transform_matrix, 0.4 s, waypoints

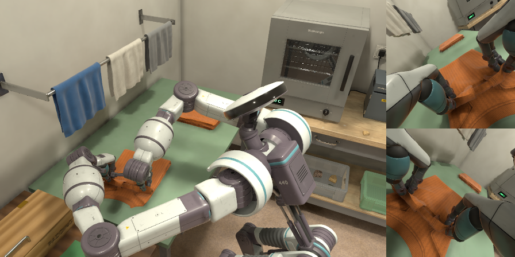R 537 241 858, 3 -6 -100, 48 -88 7, 0, tips 22 47 154, 33 67 155, 6 69 155. L 705 298 861, 2 -10 -99, -29 95 -10, 0, tips 21 -43 154, 30 -63 155, 7 -63 155. Base. Camera -285 977 1938, 49 -66 -57, -80 -61 1
right matrix: 0.878 0.477 0.033 0.537 0.478 -0.876 -0.064 0.241 -0.002 0.072 -0.997 0.858; gripper: 0.000; thumb: 0.022 0.047 0.154; index: 0.033 0.067 0.155; middle: 0.006 0.069 0.155
left matrix: -0.957 -0.291 0.024 0.705 -0.292 0.951 -0.101 0.298 0.007 -0.103 -0.995 0.861; gripper: 0.000; thumb: 0.021 -0.043 0.154; index: 0.030 -0.063 0.155; middle: 0.007 -0.063 0.155
base: 0.000 0.000 0.000

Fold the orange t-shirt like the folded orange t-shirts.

right matrix: 0.878 0.478 0.033 0.535 0.479 -0.875 -0.063 0.244 -0.001 0.072 -0.997 0.845; thumb: 0.026 0.085 0.136; index: 0.028 0.043 0.144; middle: 0.007 0.057 0.149
left matrix: -0.957 -0.291 0.024 0.705 -0.292 0.951 -0.099 0.301 0.006 -0.102 -0.995 0.848; thumb: 0.026 -0.083 0.137; index: 0.028 -0.037 0.142; middle: 0.007 -0.051 0.148
